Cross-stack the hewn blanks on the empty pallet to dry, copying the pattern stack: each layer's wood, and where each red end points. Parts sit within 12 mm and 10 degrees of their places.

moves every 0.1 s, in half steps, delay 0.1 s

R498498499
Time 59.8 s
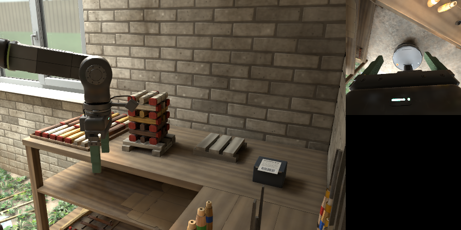C517 R454591426500600500505500400110e367502419

R498494499
R498484499e500484500
R498468499e500466500
R498454499e500456500
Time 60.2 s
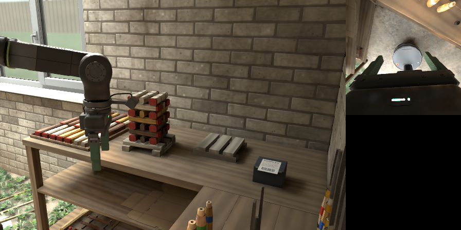C517 R454588426500600500505500400110e367501419

R497446501e498456499
R499448502e498458499
R500456500e500460500
R498460499e500460500
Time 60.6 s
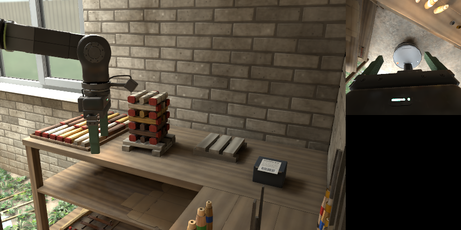C517 R454577426500600500505500400110e366492419

R498462499e500460500
R498460499e500460500
R498460499e500460500
R498464499e502460501
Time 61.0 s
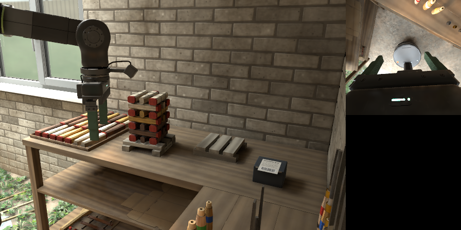C517 R454568426500600500505500400110e366483419

R498476499e504462502
hold
R498498499
hold
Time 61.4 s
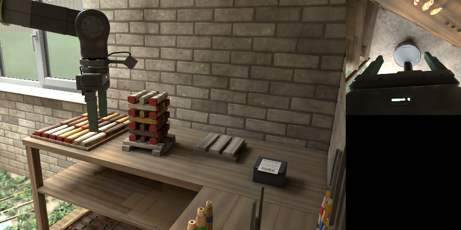C517 R454564426500600500505500400110e367475419

hold
hold
B501500501
B504502505
B509505514
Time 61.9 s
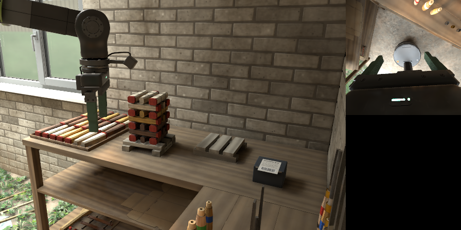C517 R454564426500600500505500400110e367476419

B516508524
B523512533
B529515541
B534518549
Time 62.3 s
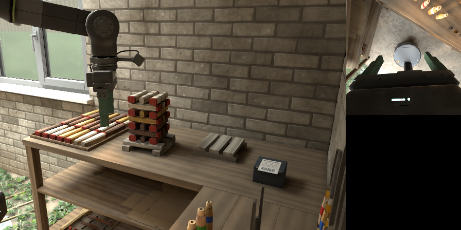C517 R459564437500600500512500401110e373476425

B538521557
B542523563
B545525568
B549528573
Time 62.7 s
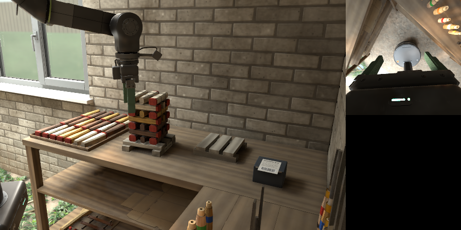C517 R469564470500600500528500404110e385476443

B551530577
B552530579
R497498501 B553530580
B553530580
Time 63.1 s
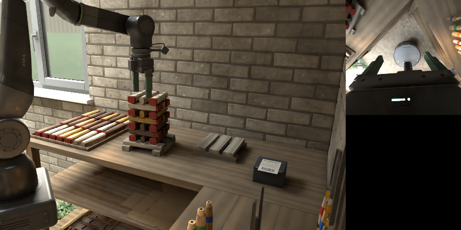C517 R473564516500600500550500413110e397476470

B553530579
B551530577
B549528574
B546526569
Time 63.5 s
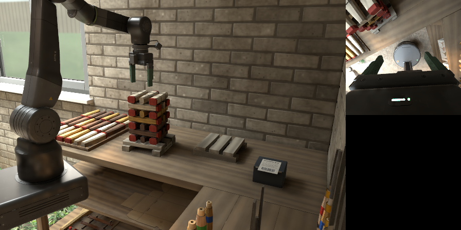C517 R465564563500600500569500428110e403476500

B543524564
B539521558
B534518551
B529515542
